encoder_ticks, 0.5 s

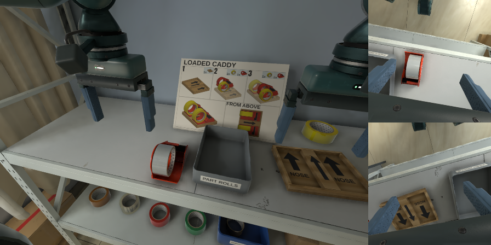R joints 124 36 -95 103 -60 98 -112, 398 -127 241, 0 0 -100, 0 100 0, 110. L joints -22 133 48 115 133 -88 50, 351 229 248, 0 0 -100, 0 100 0, 110. Torso joints 367. Base. Head 17 33. Camera 116 28 425, 80 25 -55, 30 -95 0
3456,2456,966,3217,1366,3167,773,110,1803,3556,2591,3353,3559,1042,2614,110,367,0,0,2048,2245,2423

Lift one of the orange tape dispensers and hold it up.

3456,2458,967,3220,1366,3167,774,110,1804,3556,2591,3354,3560,1042,2615,110,367,40,21,2105,2245,2423
